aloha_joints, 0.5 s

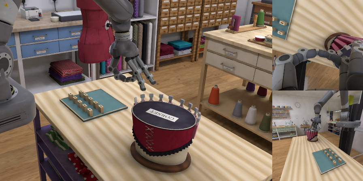R joints -26 28 -31 110 -2 51 50, 578 -24 1017, 4 -11 -99, 30 -95 12, 2, tips 0 -15 157, 30 108 170, 0 11 159, -30 94 176. Torso joints 820. Base. Camera -201 -898 1520, 63 65 -42, 73 -68 4
[-0.462, 0.495, -0.546, 1.913, -0.038, 0.890, 0.869, 0.01, 0.000, -0.015, 0.157, 0.030, 0.108, 0.170, 0.000, 0.011, 0.159, -0.030, 0.094, 0.176, 0.820, 0.000, 0.000, 0.000]

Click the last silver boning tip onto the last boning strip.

[-0.393, 0.484, -0.638, 1.990, -0.029, 0.827, 0.935, 0.00, 0.000, -0.006, 0.152, 0.030, 0.108, 0.170, 0.000, -0.004, 0.150, -0.030, 0.094, 0.176, 0.820, 0.000, 0.000, 0.000]
